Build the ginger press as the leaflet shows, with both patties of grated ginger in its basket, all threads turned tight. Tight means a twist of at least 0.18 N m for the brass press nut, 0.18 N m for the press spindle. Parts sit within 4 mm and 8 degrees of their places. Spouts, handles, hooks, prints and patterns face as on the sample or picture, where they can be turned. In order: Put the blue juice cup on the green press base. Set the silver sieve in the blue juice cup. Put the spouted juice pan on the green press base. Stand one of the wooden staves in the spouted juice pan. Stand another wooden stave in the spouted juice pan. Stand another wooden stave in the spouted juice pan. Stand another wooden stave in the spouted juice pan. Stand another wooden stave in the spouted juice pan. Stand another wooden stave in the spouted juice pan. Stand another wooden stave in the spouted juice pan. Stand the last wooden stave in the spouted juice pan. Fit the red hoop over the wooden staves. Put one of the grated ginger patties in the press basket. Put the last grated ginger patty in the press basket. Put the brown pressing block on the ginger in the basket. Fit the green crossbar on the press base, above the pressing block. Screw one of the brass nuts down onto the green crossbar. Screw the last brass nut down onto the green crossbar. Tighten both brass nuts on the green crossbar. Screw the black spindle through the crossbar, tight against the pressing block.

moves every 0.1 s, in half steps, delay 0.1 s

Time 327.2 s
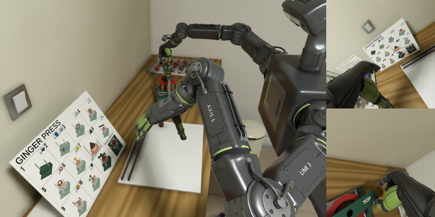C532 R501632585497600500421498562023t515521624i515573625m506543574r490540566l479540559e597585555 L501606383499600500600501491096t515512623i521394624m504394625r487393622l472396602e544592315

R503496492525406492500
R505498493527406495500
R506498495529410499500
R509498495529410503500
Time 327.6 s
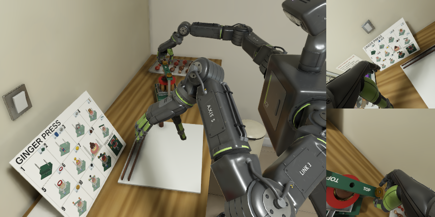C532 R501631585497598517400498496023t515521624i515573625m506543574r490540566l479540559e598587555 L501606383499600500600501491096t515512623i521394624m504394625r487393622l472396602e544592314

R511498495526410507500t500502500i500498500
R509498495520426508500t500505500i500495500
R504498496515452508500
R503498496509474504500t500505500i500495500
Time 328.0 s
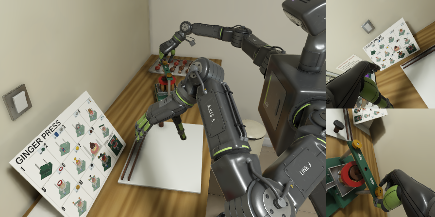C532 R502632585479594528419499442018t515523624i515570625m506543574r490540566l479540559e597589555 L501606383499600500600501491096t515512623i521394624m504394625r487393622l472396602e544592314

Rt500504500i500495500
R501496497497506499500t500504500i500495500
R501496497494520496500t500501500i499500500e497490499
R499496498490542494500t501507498i501494498r500500499
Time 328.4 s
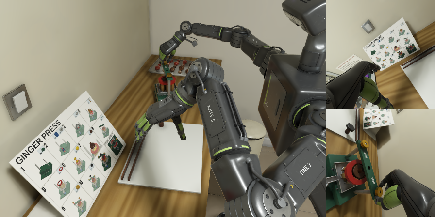C532 R502632584477593528421499439013t515527625i515567626m506543574r490540566l479540559e597588555 L501606383499600500600501491096t515512623i521394624m504394625r487393622l472396602e544592315

R497496499482566491500t502515495i502485495m500500497r500500497l500500498
R496496500477580494500t503523492i504477492
R496496502476586497500m500500497r500500497l500500497
R499494503475588499500m500500497r500500497
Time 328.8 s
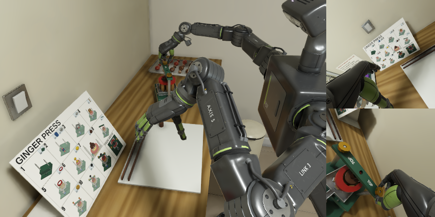C532 R501632585495598521401498485011t515529624i516565625m506544571r490540564l479540557e598587555 L501606383499600500600501491096t515512623i521394624m504394625r487393622l472396602e544592315

R499494503473590505500m500500497r500500497l501501498
R501496502475590508500m500500497r500500497l501501498e495488498
R504496503479590511500
R503496501482592514500t503521493m500500497r500500497l500500498
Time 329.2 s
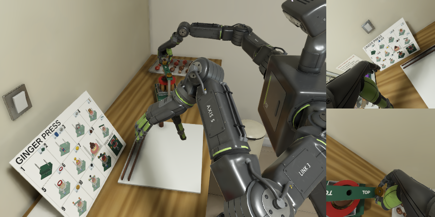C532 R501632585499600502413498550011t515529624i517565625m506544568r490540560l479541555e597585555 L501606383499600500600501491096t515512623i521394624m504394625r487393622l472396602e544592315

R504496500487592513500
R504496500490592516500m500500497r500501498l500500498e471484492
R504496498493592517500
R505496497496592518500m500501498r499501499l500501498
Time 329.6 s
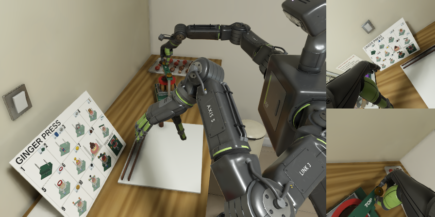C532 R501632585487599497465499594011t515529624i517565625m506544565r491540558l479541553e592583554 L501606383499600500600501491096t515512623i521394624m504394625r487393622l472396602e544592315

R504496496497592517500
R504496494501588515500m500501498r499501499e435484474
R504496494503586514500
R504494494504568512500
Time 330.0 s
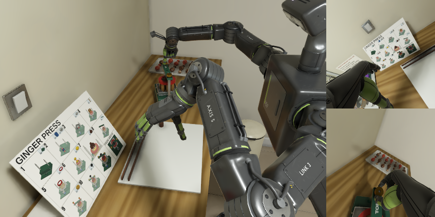C532 R501632585476597508532500595011t515529624i517565625m506545563r490541557l478541551e580580549 L501606383499600500600501491096t515512623i521394624m504394625r487393622l472396602e544592315

R502496495504546507500t504519494i502481494r500501499
R503496496502524504500t502509498i500491498
R503494496501508502500t500499500i500501500r500499500
Rt500497500i500502500r500499501
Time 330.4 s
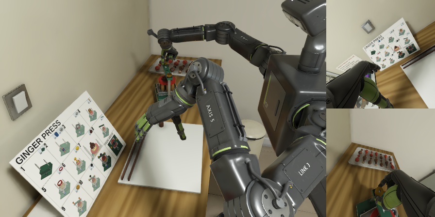C532 R501632585475595517558500581012t515528624i516566625m506545562r490542556l478541551e574580546 L501606383499600500600501491096t515512623i521394624m504394625r487393622l472396602e544592315

Rt500496500i501504500
Rt500493500i500506500m500499504r500500503l500499501
Ri499506500m500499506r500499503l500498505
Rt500496500i498503500m500501507r500501505l500499504
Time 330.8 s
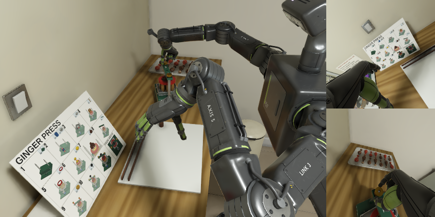C532 R501631585475595517558500581020t514523624i517571625m506544564r490541558l478541552e574580546 L501606383499600500600501491096t515512623i521394624m504394625r487393622l472396602e544592315

Rm500500506r500500505l500499503
Rm500500506r500500504l501498503
Rt501500500r500499503l501499503
Rm500500502r500500502
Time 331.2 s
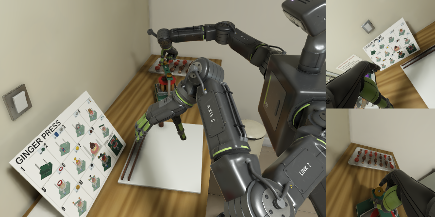C532 R501631585475595517558500581023t514520624i515573625m506544572r490540564l478539556e574580546 L501606383499600500600501491096t515512623i521394624m504394625r487393622l472396602e544592315

Rm500500501r500500502
Rl500500502
R502498499499490498500
R503498501498476496500l500500501
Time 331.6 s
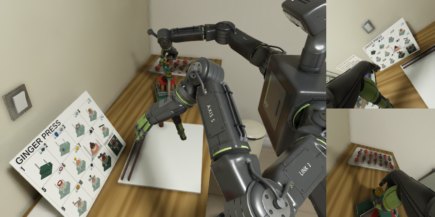C532 R501632585475596516556500583023t515520624i515573625m506544574r490540566l479539559e575580546 L501606383499600500600501491096t515512623i521394624m504394625r487393622l472396602e544592315

R503496501496452493500e543496519
R504496503495426489500
R502496504497408486500
R501498502500400482500
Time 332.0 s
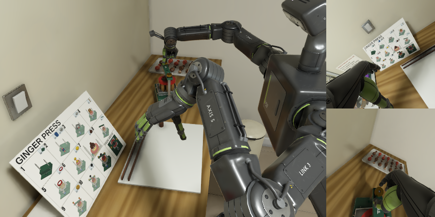C532 R501632585479598502508500600023t515520624i515573625m506544574r490540566l478539559e587581552 L501606383499600500600501491096t515512623i521394624m504394625r487393622l472396602e544592315

R499496498504398482500
R497496499507398483500e544510511
R498496496511402486500
R500496496513406487500
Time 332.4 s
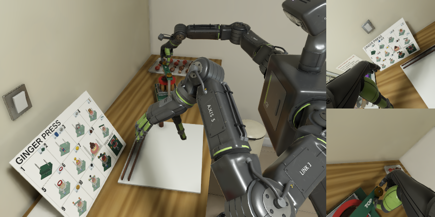C532 R501632585493600496437499578023t515520624i515573625m506544574r490540566l479539559e596584555 L501606383499600500600501491096t515512623i521394624m504394625r487393622l472396602e544592315

R503498496516408487500
R502498495521408489500
R503496492528408493500
R505498493529406496500
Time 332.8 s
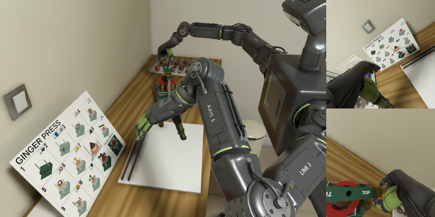C532 R501632585500599511402498519023t515520624i515573625m506544574r490540566l479539559e598586555 L501606383499600500600501491096t515512623i521394624m504394625r487393622l472396602e544592314

R508498494529408499500e500504500
R508498494527410504500e497504499
R508498494524412508500t500504500i500495500e492504497
R507498496520432508500
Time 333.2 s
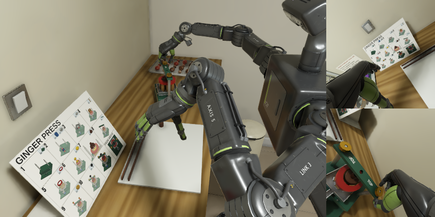C532 R502632585484595526412498453022t515521624i515572626m506544574r490540566l479539559e598588555 L501606383499600500600501491096t515512623i521394624m504394625r487393622l472396602e544592314

R504496496513456509500t500504500i500495500
R504498496507478505500t500503500i500494500
Rt500503500
R502496499496510497500t500503501i500499500
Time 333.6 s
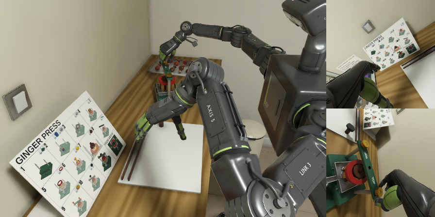C532 R502632584474593528424498435015t515525624i515567626m506544574r490540566l479539559e597588555 L501606383499600500600501491096t515512623i521394624m504394625r487393622l472396602e544592314

R500496500493524495500t500503500
R497496499487546493500t500504500
R497496499482568491500t500501500i500497500
R497496499477582494500t500508498i501489497m500500499r500500499
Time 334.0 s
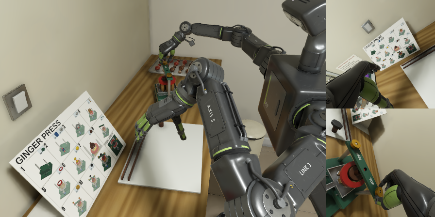C532 R501632585489596525407498464014t515527625i515568626m506544574r490540566l479539559e598588555 L501606383499600500600501491096t515512623i521394624m504394625r487393622l472396602e544592315

R496496502474586497500t502516495i503480494m500500497r500500497l501501498e497486499
R497496504473590500500t502523492i504475491
R500494504475590504500m500500497r500500497l501501497
R502496504475590508500t503522493m500500497r500500497
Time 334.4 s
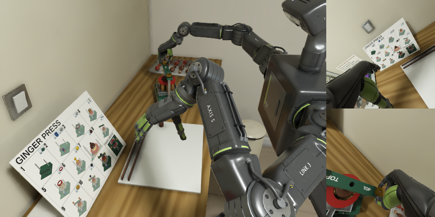C532 R501632585500600508404498529011t514529624i517565625m506544571r490540563l479540557e598585555 L501606383499600500600501491096t515512623i521394624m504394625r487393622l472396602e544592315

R504496503479592511500m500500497l500500498
R504496500484592513500m500500497r500500497l500500498
R504496500488592515500e481484494
R505496497490592516500t504523492i502478492m500500497r500501497l500501498
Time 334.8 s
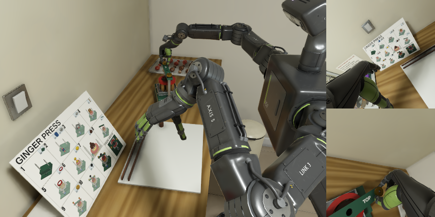C532 R501632585492600496445499583011t514529624i517565625m506544567r490540560l479540555e596584555 L501606383499600500600501491096t515512623i521394624m504394625r487393622l472396602e544592315

R505496497492594515500
R504496496495592516500t505523492m500500497r500501497l500501498
R504496496499590516500
R504496494502588517500e435482474
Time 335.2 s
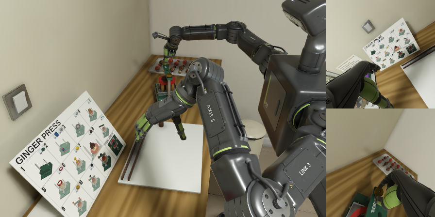C532 R501632585478598503511500599011t515528624i515565625m507544564r490541557l478541552e586581551 L501606383499600500600501491096t515512623i521394624m504394625r487393622l472396602e544592315

R504496494503582514500m500501498r500501499l500501498
R502494495503564510500
R502496495503542505500t503519494i503483494m500501499l500500499
R503494496502520504500t501507498i501493498m500500501l500500501
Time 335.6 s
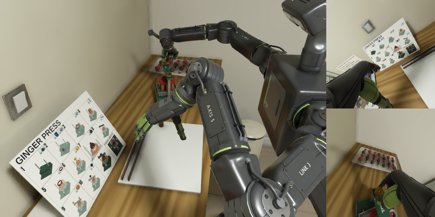C532 R501632585475596516556500583012t515529624i515565625m507545562r490542556l478542551e575580546 L501606383499600500600501491096t515512623i521394624m504394625r487393622l472396602e544592315

R503494496501506502500t500499500i500501500m500499501r500499501
Rt500497500i500503500m500499501l500500501
R501496497t501495500i500505500
Rt500492500i500507500m500499505r500499504l500500501
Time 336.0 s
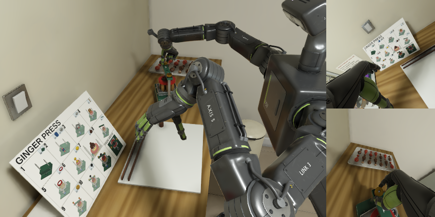C532 R501632585475595517558501581016t515525624i515568625m507544564r490541557l478542552e574580546 L502606383499600500600501491096t515512623i521394624m504394625r487393622l472396602e544592314

Rt500494500i500505500m500499507l501498505
Rt500497500m500499507l501499503
Rm500500506r499501504l501497504
Rt500501500l501498503
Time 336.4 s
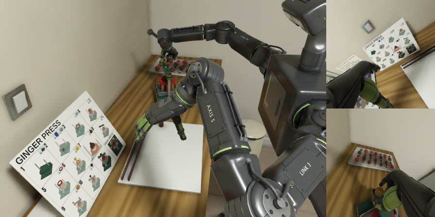C532 R501632585475595517558501581023t515520624i515573625m507543571r490540561l479540556e574580546 L501606383499600500600501491096t515512623i521394624m504394625r487393622l472396602e544592314

Rr500501503
R504496498m500501501r500500502l500500502
hold
Rr500499501
Rr500499501l500501501
R502498499500494500500
